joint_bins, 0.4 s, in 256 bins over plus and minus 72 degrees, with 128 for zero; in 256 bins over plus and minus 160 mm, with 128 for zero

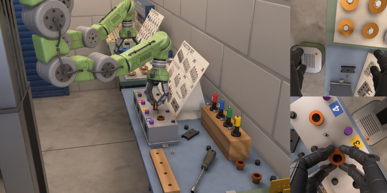R joints -31 4 63 36 100 161 -13, 463 -7 116, -14 -24 -96, -87 50 1, 7, tips 19 -14 146, 18 9 146, -18 7 146, -18 -11 147. L joints 40 -8 82 42 112 157 -103, 416 483 198, 0 0 -100, 100 9 0, 126, tips 18 74 147, 18 -74 147, -18 -74 147, -18 74 147. Torso joints 739. Base. Camera 199 -1192 682, 16 90 -41, 98 -19 -2

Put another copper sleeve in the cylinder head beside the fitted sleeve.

127 131 122 129 130 126 130 0 128 128 128 128 128 128 128 128 128 128 128 128 128 128 128 128 128 128 128 255 128 128 128 128 128 128 128 128 128 128 128 128 128 128 128 128
